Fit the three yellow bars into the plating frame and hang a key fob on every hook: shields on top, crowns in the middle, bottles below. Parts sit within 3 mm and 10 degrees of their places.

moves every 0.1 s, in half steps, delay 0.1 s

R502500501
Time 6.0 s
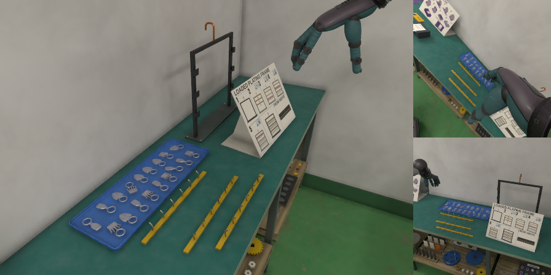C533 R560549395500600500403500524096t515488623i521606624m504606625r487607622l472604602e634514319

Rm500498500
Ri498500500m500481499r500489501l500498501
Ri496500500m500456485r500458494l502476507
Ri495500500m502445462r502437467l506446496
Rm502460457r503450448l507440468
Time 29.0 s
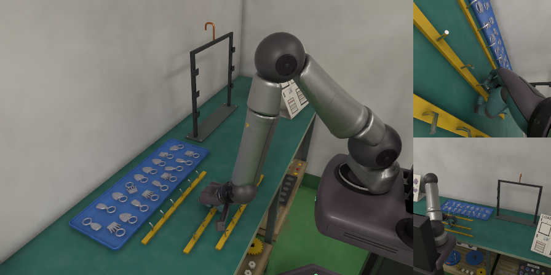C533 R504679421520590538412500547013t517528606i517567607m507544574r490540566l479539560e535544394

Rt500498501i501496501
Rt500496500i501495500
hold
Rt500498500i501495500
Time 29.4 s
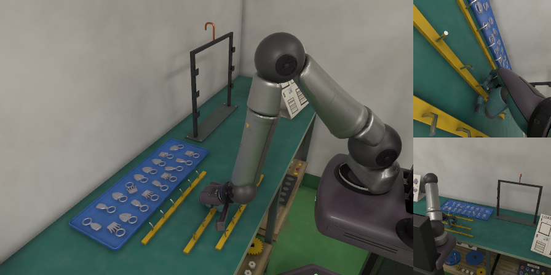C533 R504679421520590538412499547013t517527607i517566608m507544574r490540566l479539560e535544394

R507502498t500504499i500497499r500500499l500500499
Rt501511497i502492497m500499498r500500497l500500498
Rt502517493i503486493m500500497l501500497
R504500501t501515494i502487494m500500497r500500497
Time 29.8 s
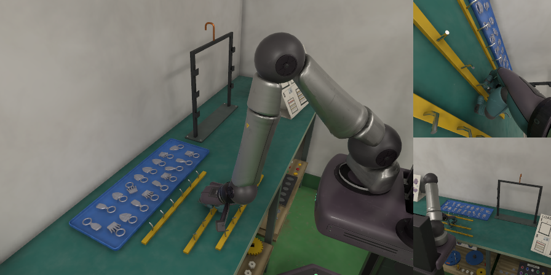C533 R504679421520591538412500547008t518530605i518562606m507544573r490540565l478539559e535544394

Rt501514494i502487494m500500497r500500497l501501497
Rm500500497r500500497
Rt502514493i503485492m500500497r500500497l500500498
Rt500514493i501484492m500500497r500500497l500500498
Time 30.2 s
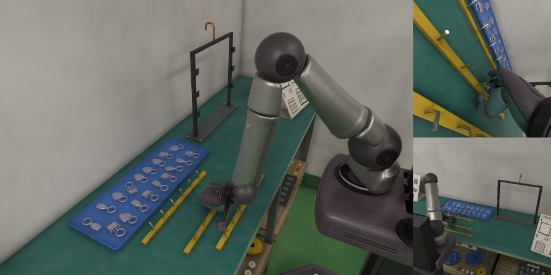C533 R505679421520590538412500547003t519534605i520561607m507544569r490540561l479540555e535544394

R502496501t501514492m500500497l500500498
R503488502t502515492m500500497r500501497l500501498
R503476502
R502460501t500511494i501488493m500501498l500501498
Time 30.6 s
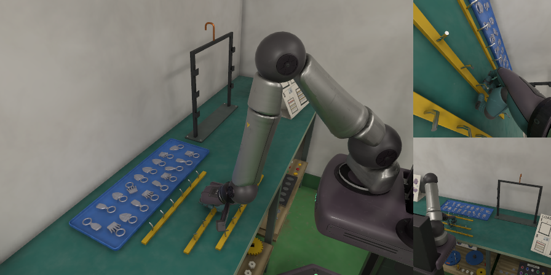C533 R505679421520590538412500547003t518534606i519560608m507544565r490540558l479540553e536544394

R502440501t500506496i500492495m500501498r499501499
R503424500i501493496l500501499
R503406500t500508495i502492495r499501499
R503396502499504502500t500510494i502490494r500502499
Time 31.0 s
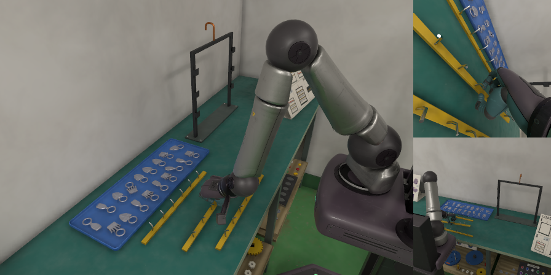C533 R505671421520590538412500547004t518533606i518560608m507545563r490542556l478541551e542537394

R507406508495518506500t500512493i502489493
R514422518489536511500t501513493i502487492
R522438530484550518500t501515491i503486491
R528442542481558521500t501516491i503485491
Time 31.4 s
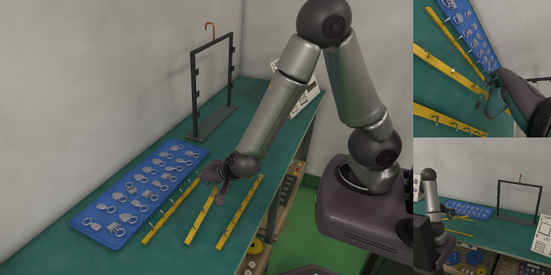C533 R506656422520592534416499554004t518533606i518560607m507545562r490543556l478542551e556527396

R534446554480562522500t502518490i504484490
R539448563478564521500
R540450572477564523500
R541452577477562523500
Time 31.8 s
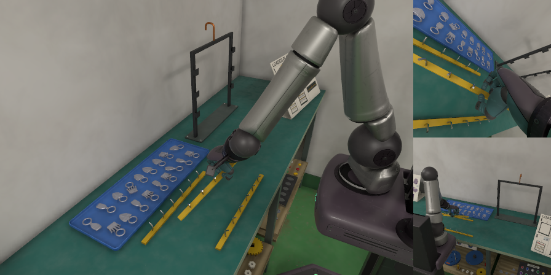C533 R510647429517597517439497579004t518533607i518559607m507545562r490543556l478542551e566521399

R542454583476560524500
R543456589476560524500t501519488i503486492
R542456596476560524500
R540458602476560524500t502520486i502489495
